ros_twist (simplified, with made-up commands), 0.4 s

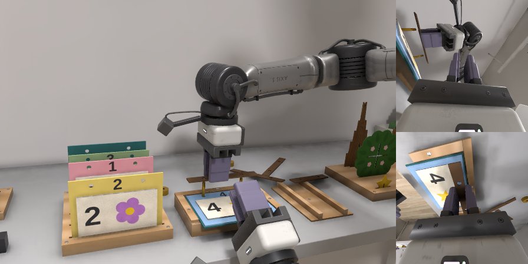R 525 -136 78, 0 0 -100, 80 -60 0, 17. L 417 -41 105, 67 -48 57, -46 34 82, 13. Base. Camera 212 406 343, 53 -80 -28, -83 -56 4

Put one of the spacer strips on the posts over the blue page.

right_twist: {linear: {x: 0.001, y: 0.002, z: -0.023}, angular: {x: 0.00, y: 0.00, z: 0.00}}
right_gripper: {position: 0.011}
left_twist: {linear: {x: 0.000, y: 0.000, z: 0.000}, angular: {x: 0.00, y: 0.00, z: 0.00}}
left_gripper: {position: 0.013}
cmd_vel: {linear: {x: 0.000, y: 0.000}, angular: {z: 0.000}}
